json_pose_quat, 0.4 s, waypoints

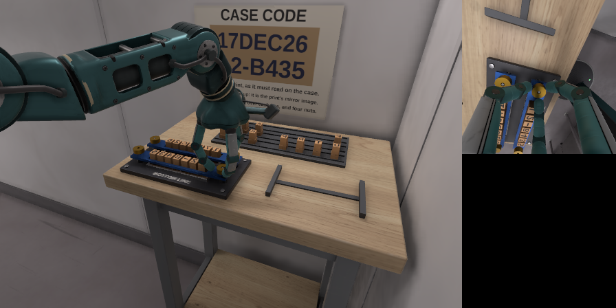R 501 165 52, -4 -2 -100, -87 -49 5, 29, tips 0 -23 152, 19 11 152, -20 11 152. Base. Camera 328 -286 354, 34 80 -50, 92 -40 -1
{"arm": {"position": [0.501, 0.165, 0.052], "rotation": [0.021, 0.863, -0.505, -0.012], "gripper": 0.029, "thumb": [0.000, -0.023, 0.152], "index": [0.019, 0.011, 0.152], "middle": [-0.020, 0.011, 0.152]}, "base": [0.000, 0.000, 0.000]}

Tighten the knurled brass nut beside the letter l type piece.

{"arm": {"position": [0.500, 0.164, 0.051], "rotation": [0.029, 0.973, -0.229, -0.006], "index": [0.020, 0.011, 0.152], "middle": [-0.020, 0.012, 0.152]}}
